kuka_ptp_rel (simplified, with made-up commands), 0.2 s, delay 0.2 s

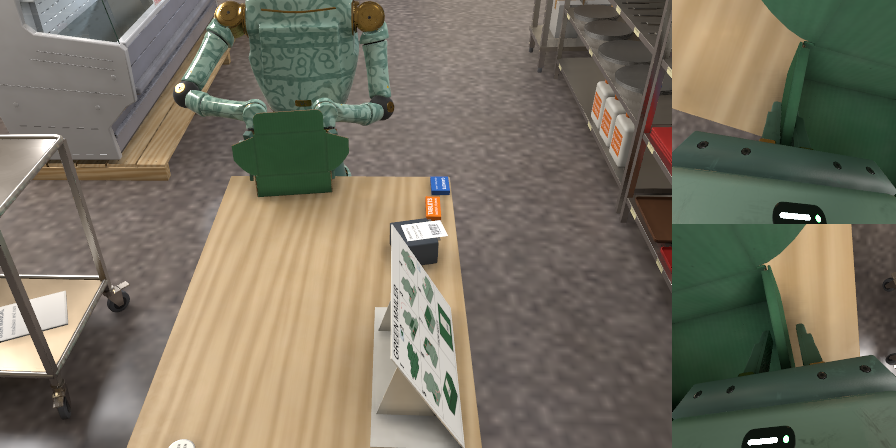R joints 53 32 -73 106 54 -94 92, 504 -120 37, 50 4 -87, 11 -99 2, 34. L joints 23 11 -38 107 35 -114 82, 482 114 29, 49 7 -87, 12 -99 -2, 10. Torso joints 334. Base. Camera 2354 296 1176, -81 -7 -58, -6 100 -4

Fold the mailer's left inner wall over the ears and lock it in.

R: PTP_REL {A1 0.63, A2 0.30, A3 0.56, A4 1.48, A5 1.67, A6 -2.00, A7 0.83}
L: PTP_REL {A1 -0.01, A2 0.08, A3 -0.03, A4 -0.07, A5 -0.04, A6 0.18, A7 -0.04}
L: GRIP(8.9)
